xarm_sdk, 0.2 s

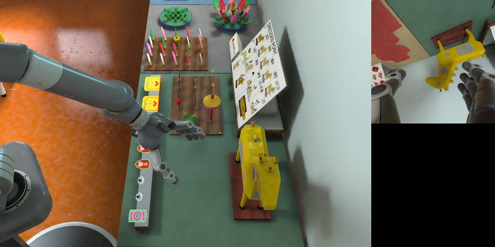R 567 -165 365, 48 -47 -74, 80 57 16, 133, tips 0 -79 176, 30 77 178, 0 77 178, -30 77 178. Base. Camera 279 -698 1266, 31 55 -78, 87 -50 -1
arm.set_servo_cartesian([566.6, -164.6, 365.1, 167.7, 41.1, 117.4])
arm.set_gripper_position(742)
arm.move_thumb(0.0, -79.0, 175.9)
arm.move_index(30.3, 77.4, 178.1)
arm.move_middle(0.0, 77.4, 178.1)
arm.move_ring(-30.3, 77.4, 178.1)
base.move(0.0, 0.0, 0.0)

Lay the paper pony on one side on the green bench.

arm.set_servo_cartesian([577.9, -154.8, 355.7, 159.4, 44.4, 107.2])
arm.move_thumb(0.0, -79.3, 175.8)
arm.move_index(30.3, 77.1, 177.7)
arm.move_middle(0.0, 77.1, 177.7)
arm.move_ring(-30.3, 77.1, 177.7)
